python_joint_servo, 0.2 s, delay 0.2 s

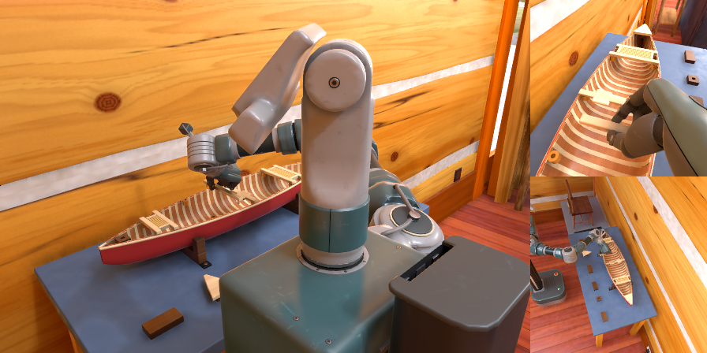R joints 106 39 -112 87 -125 90 -29, 690 -275 174, 55 -2 -83, -2 -100 1, 2, tips 15 35 124, 16 59 126, 7 45 63, -10 43 56, -22 41 51. Torso joints 666. Base. Camera -201 312 650, 70 -60 -40, -66 -75 -3
arm.servo_j([1.857, 0.688, -1.953, 1.510, -2.180, 1.563, -0.510])
arm.gripper.move(0.002)
arm.move_thumb(0.015, 0.035, 0.124)
arm.move_index(0.016, 0.059, 0.126)
arm.move_middle(0.007, 0.045, 0.063)
arm.move_ring(-0.010, 0.043, 0.056)
arm.move_little(-0.022, 0.041, 0.051)
torso.move(0.666)
base.move(0.000, 0.000, 0.000)

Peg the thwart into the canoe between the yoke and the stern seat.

arm.servo_j([1.803, 0.547, -1.971, 1.351, -2.169, 1.475, -0.521])
arm.gripper.move(0.000)
arm.move_thumb(0.016, 0.048, 0.120)
arm.move_index(0.018, 0.046, 0.121)
arm.move_ring(-0.011, 0.043, 0.056)
arm.move_little(-0.021, 0.041, 0.051)
